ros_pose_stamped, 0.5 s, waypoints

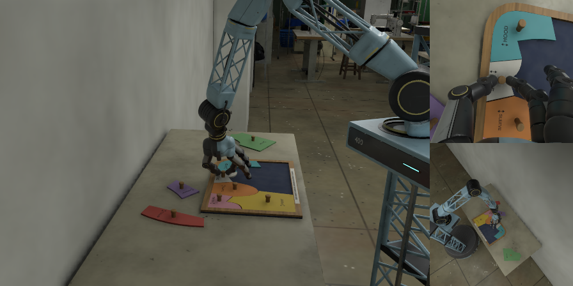R 425 -489 40, -25 -35 -90, -92 38 11, 15, tips 0 -20 175, 30 95 176, 0 19 178, -30 94 176. Camera 941 917 681, -31 -89 -34, -95 32 1
pose: {position: {x: 0.4254, y: -0.4885, z: 0.0402}, orientation: {x: 0.553, y: -0.804, z: 0.075, w: 0.205}}
gripper: {position: 0.0149}
thumb: {thumb_x: 0.0000, thumb_y: -0.0197, thumb_z: 0.1750}
index: {index_x: 0.0303, index_y: 0.0954, index_z: 0.1760}
middle: {middle_x: 0.0000, middle_y: 0.0185, middle_z: 0.1781}
ring: {ring_x: -0.0303, ring_y: 0.0942, ring_z: 0.1761}

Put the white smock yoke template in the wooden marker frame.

pose: {position: {x: 0.4256, y: -0.4891, z: 0.0522}, orientation: {x: 0.553, y: -0.804, z: 0.075, w: 0.205}}
gripper: {position: 0.0289}
thumb: {thumb_x: 0.0000, thumb_y: -0.0258, thumb_z: 0.1750}
index: {index_x: 0.0303, index_y: 0.1123, index_z: 0.1661}
middle: {middle_x: 0.0000, middle_y: 0.0261, middle_z: 0.1776}
ring: {ring_x: -0.0303, ring_y: 0.1131, ring_z: 0.1656}
